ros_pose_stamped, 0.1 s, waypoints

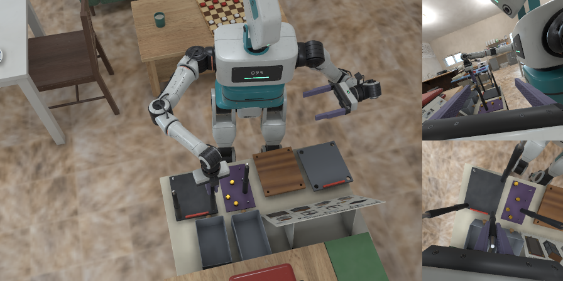R 562 -201 214, 0 0 -100, -30 96 0, 17. L 264 216 334, 20 -98 -7, -96 -18 -19, 128. Base. Camera 1310 -186 1819, -52 -1 -85, 4 100 -3
right_pose: {position: {x: 0.5619, y: -0.2015, z: 0.2135}, orientation: {x: -0.149, y: 0.989, z: -0.002, w: 0.001}}
right_gripper: {position: 0.0172}
left_pose: {position: {x: 0.2641, y: 0.2162, z: 0.3336}, orientation: {x: 0.519, y: -0.515, z: 0.567, w: 0.379}}
left_gripper: {position: 0.1280}
base: {forward: 0.0000, left: 0.0000, turn_left: 0.000}

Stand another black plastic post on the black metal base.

right_pose: {position: {x: 0.5614, y: -0.2005, z: 0.2038}, orientation: {x: -0.146, y: 0.989, z: -0.001, w: 0.002}}
right_gripper: {position: 0.0002}
left_pose: {position: {x: 0.2641, y: 0.2162, z: 0.3336}, orientation: {x: 0.519, y: -0.515, z: 0.568, w: 0.378}}
base: {forward: 0.0000, left: 0.0003, turn_left: -0.001}
